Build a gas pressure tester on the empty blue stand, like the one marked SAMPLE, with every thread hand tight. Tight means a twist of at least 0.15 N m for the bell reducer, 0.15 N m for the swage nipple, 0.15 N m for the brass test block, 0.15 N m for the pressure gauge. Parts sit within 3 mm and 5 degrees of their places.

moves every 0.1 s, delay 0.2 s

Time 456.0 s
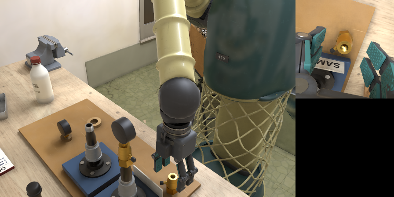C534 R515630363500600500565500424070e512508465

R500504500e497503500
hold
hold
hold
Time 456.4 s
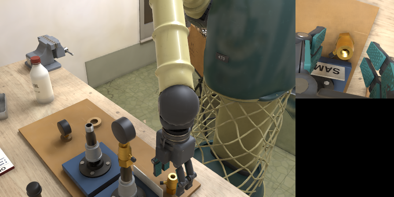C534 R515634363500600500565500424070e511511464

hold
R500500500500499500460
R501500500500499500460
R501500500500500500460
R500500501500500500460
R500500501500500500471
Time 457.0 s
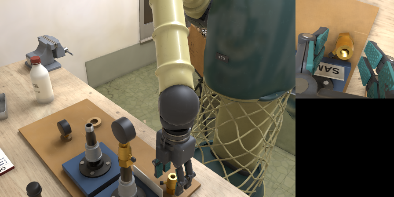C534 R515634363500600500565500424051e511511464

R500500500
R500498500
R500489500
R500477500
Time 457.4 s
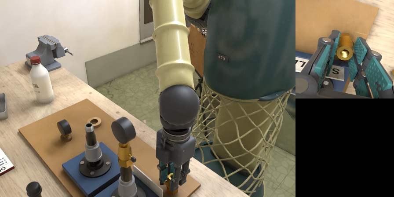C534 R515634363500600500565500424026e511510464

R500461500
R499450503500496500500e499479519
R496448517500479500500e484476531
R492453533500462500500e469477542
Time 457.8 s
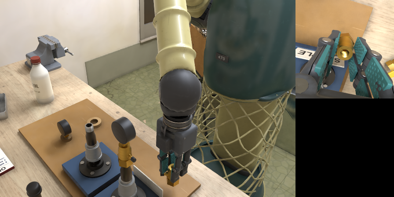C534 R515622363500600500566500425026e513506467

R485460544501454500500e459481549
R480465547501452499500
R473469545501452499500
R466471541501452500500e452503551
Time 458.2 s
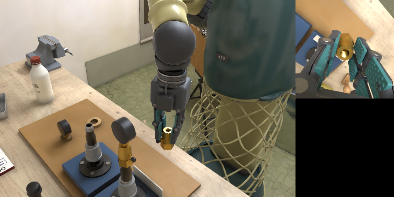C534 R511603378499600499596501471026e502496484

R457472532501451500500e452513544
R450474520501452500500e455521534
R448479504501454500500
R448483492501455500500
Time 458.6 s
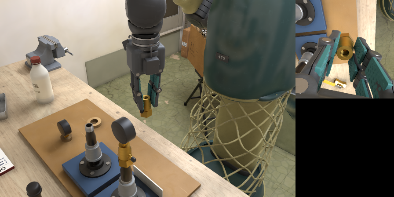C534 R495590394500600499591501541026e482496506

R450488481501456500500
R453494474500458500500e482534483
R461500473500464501500e487532479
R470505477500473501500
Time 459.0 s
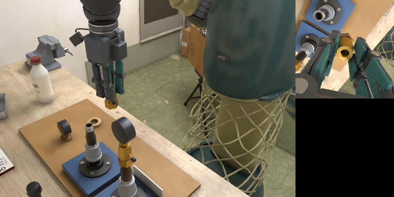C534 R473583390501600500547499589026e468508510

R483507484500484501500
R493508491
R498506496
R499503499499500500500
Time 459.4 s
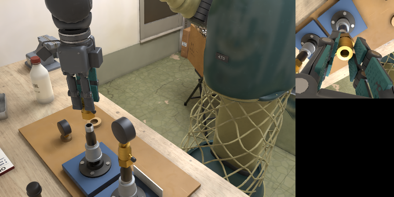C534 R462585382500600501516499599026e465519502

R500500500
hold
hold
hold
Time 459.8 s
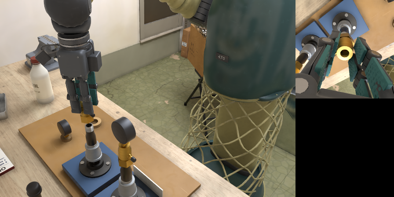C534 R461587381500600500514500599026e464520501

R501504500
R502509499
R502510499
R501508500
R501505500
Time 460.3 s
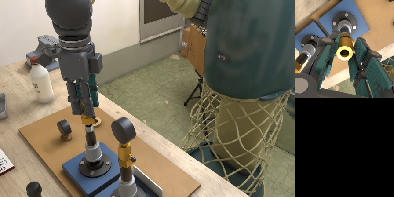C534 R462589381500600500515500599026e464520501

R500504500
R500503500
R501503500
hold
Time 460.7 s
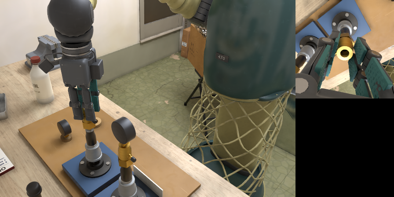C534 R462592381500600500515500599026e464521500

hold
R501501500500522500500e503497498
R501501500500545500500
R501501500500554500500
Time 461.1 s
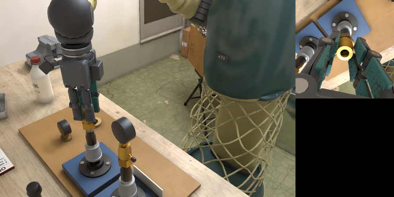C534 R461592381500600500515500599026e464521500

R501501499500555500500e514484495
R501501499501555500500
R501501499500555500500e516484494
R502501500500555501500
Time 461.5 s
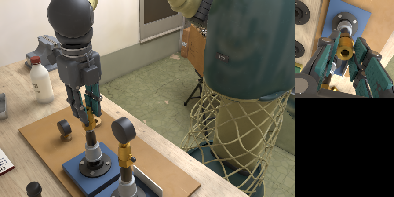C534 R462592381500600500577500563026e469515499

R501501500500555501500e519483493
R501501499501555500500
R501501499501554500500
R502501499500554501500e523484491
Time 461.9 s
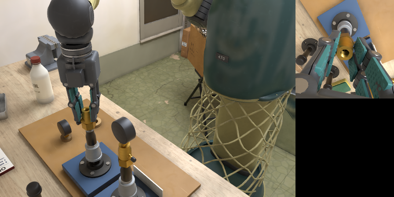C534 R462592381500600500599500486026e476508497

R501501499500555501500
R501501499501555501500
R501501499501555501500e527486487
R501501499501555501500
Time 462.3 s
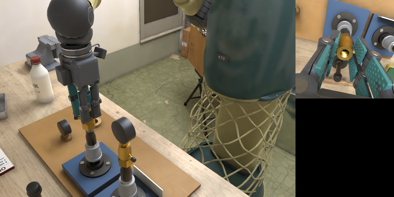C534 R462592381500600499557499418026e486501493

R501501499500554500500
R501501499500554501500e529491486
R501501499501551501500
R501501499500532500500
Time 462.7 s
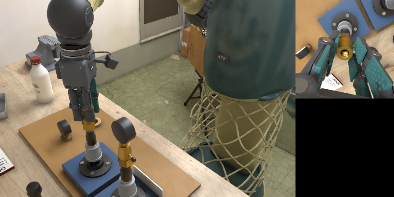C534 R462592381500600500479500402026e498495488

R501501499500511500500
hold
R501501499500500500500
hold
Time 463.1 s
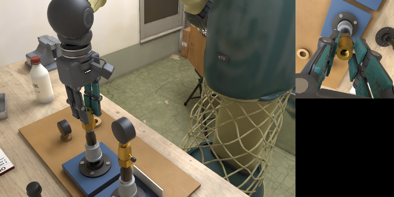C534 R462592381500600500435500424026e505493484

hold
R500499500500500500500
hold
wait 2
R501500499500500500515
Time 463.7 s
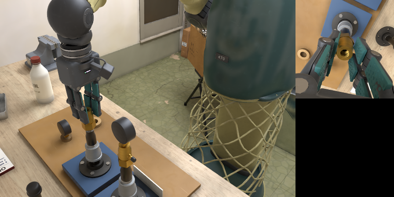C534 R462592381500600500434500425026e505493484

hold
hold
hold
R500500501500498500500
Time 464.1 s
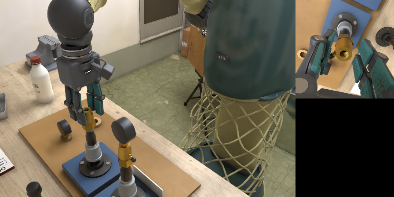C534 R462593380500600500434500425041e506493484

R500500500500480500500
R501501500500459500500
R500501500500448500500e471509513
R500500500500444499500
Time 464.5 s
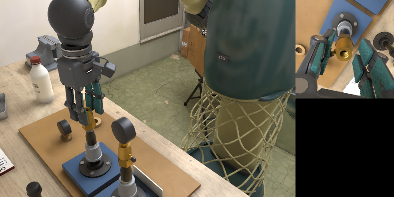C534 R462593380500600500451500413041e504494485

R500501500500443499500
R500501500500443500500e471514512
R501501500500443500500
R500500499500443499500
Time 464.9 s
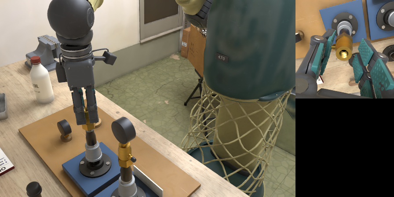C534 R462593381500600500532500405041e492498491

R500500500500444499500e475518509
R501500500500444499500
R500500500500443500500e477519508
R500501500500443500500
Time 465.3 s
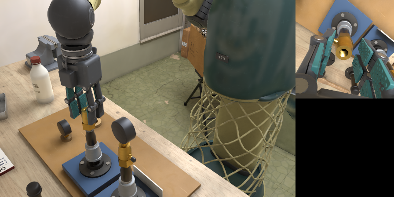C534 R462593381500600500592500462041e481505495

R500500500500444499500
R501500500500445499500e482518505
R501499500500446500500
R500500500500446500500e485518503
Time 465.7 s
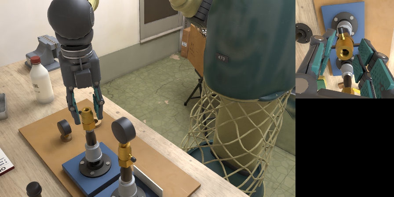C534 R462593381500600500590500544041e472512498

R500500500500446500500
R500500500500446500500e486518502
R501500500500446500500
R500500500501447500500e489517501
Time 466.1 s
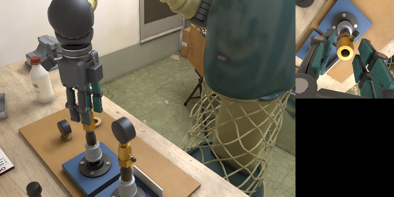C534 R462593381500600500529500596041e465520500

R501500500501446500500
R501500500500446499500
R500500500500446499500e491516501
R500500500500447500500
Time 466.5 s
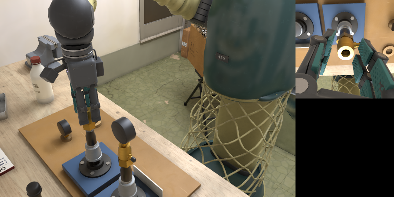C534 R462593381500600500451500587041e461527500

R500501500500452500500e493514500
R501500500500470500500
hold
hold
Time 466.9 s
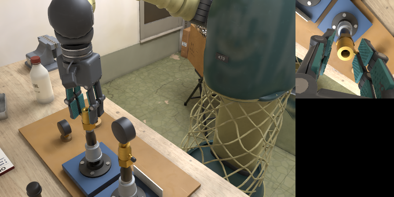C534 R462593381500600500405500532041e457533501

hold
R500500500500500500500
R500500500500500500460
hold
R501500500
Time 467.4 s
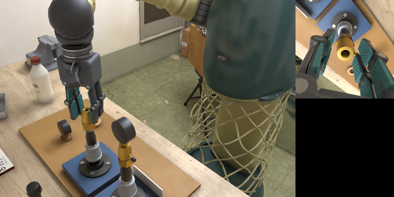C534 R462593381500600500404500528041e457534501

hold
R501501500500504499500
R501501500500522499500
R501501499500542500500e505491499
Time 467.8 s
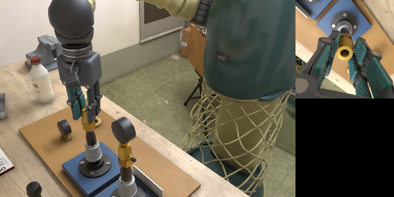C534 R461593381499600500404499529026e457533501

R501501499500551500500
R501501500500553500500e507487500
R501501500500553500500
R501501500500553500500e509486499
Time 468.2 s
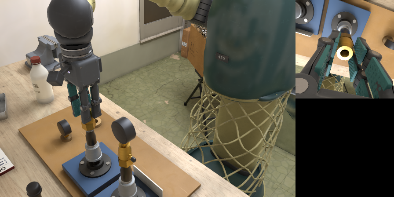C534 R461593381500600500438500579026e459530501

R501501499500553500500
R501501499500553500500e510485498
R501501500500554501500
R501501500500555501500e512484498
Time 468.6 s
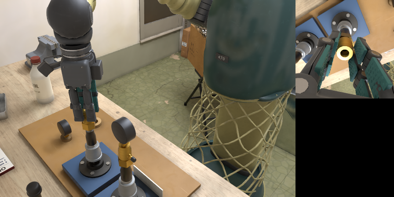C534 R461593381500600500513500599026e463523500

R501501499500555501500
R501501499500555500500
R501501499500556500500e516483495
R501501499500556501500
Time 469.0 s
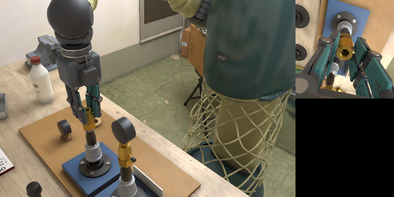C534 R461593381500600500575500566026e468516499

R501501500501555501500e518484494
R501501500501555501500
R500501499500555500500
R501501500500556501500e523483491
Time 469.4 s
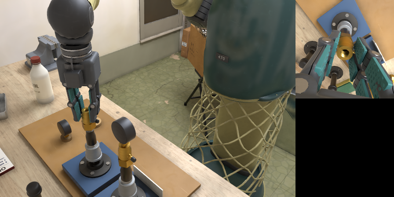C534 R462593381500600500598500478026e476509497

R501501500501556501500
R500501500501556500500
R500501500501556501500e527486488
R501501500501555501500
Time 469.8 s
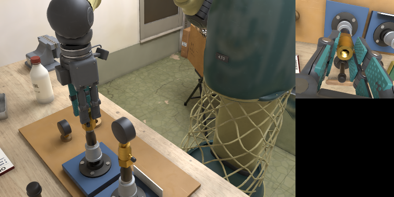C534 R462593381500600499558499418026e485502494

R500501500501555501500
R500501500501556501500e530491485
R500501500501541501500
R500501500501518500500
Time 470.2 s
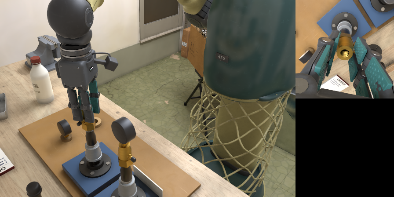C534 R462593381500600499468499405026e497496489

hold
R500500500500500500500
hold
R500500500501500500514
hold
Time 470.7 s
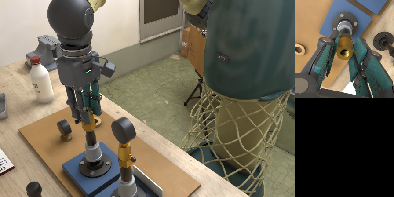C534 R462593381500600500444500417026e503494486

hold
R500500500
hold
R500500500500485500500
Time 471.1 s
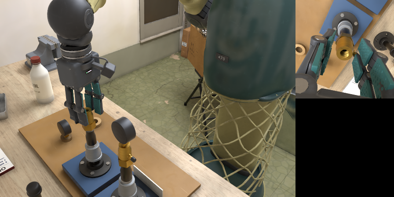C534 R462593381500600500444500417041e503494486

R501500500500463500500
R500500500500449499500e472509513
R500500500500445499500
R500500500500444499500e470514513
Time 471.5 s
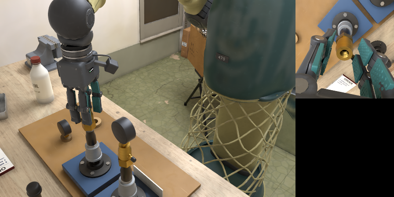C534 R462593381499600500467500406040e499495487

R501500500500444499500
R500500499500445499500
R500500500500445500500e475516510
R501500500499444500500
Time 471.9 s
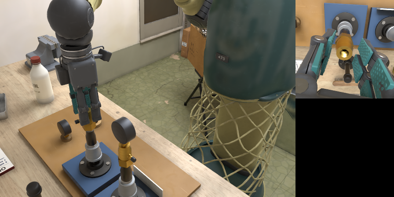C534 R462593381500600500557500418041e487501493

R501500500500444499500
R500500500500445499500e479518506
R501500500500445500500
R500500500500444500500e481519506
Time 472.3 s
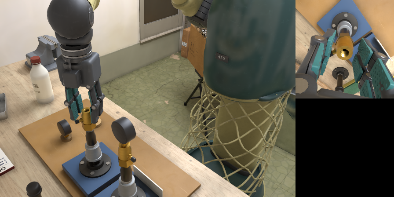C534 R462593381500600500599500487040e477508496

R501499500500444500500
R500500500500445500500e484519504
R501500500500445500500
R500501500500445499500
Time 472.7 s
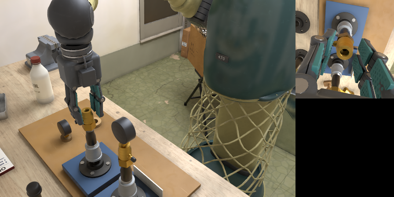C534 R462593381500600500582500557040e469515499

R500500500500446499500e487518501
R501500500500447500500
R500500500500447500500e490516501
R501499500500447500500
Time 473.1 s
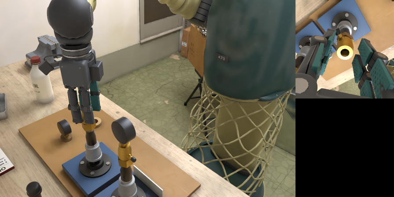C534 R462593381500600500505500600040e463523500

R501500500500447500500e491516500
R500500500500447500500
R500501500500447500500e492515500
R500500500500454500500e490519499
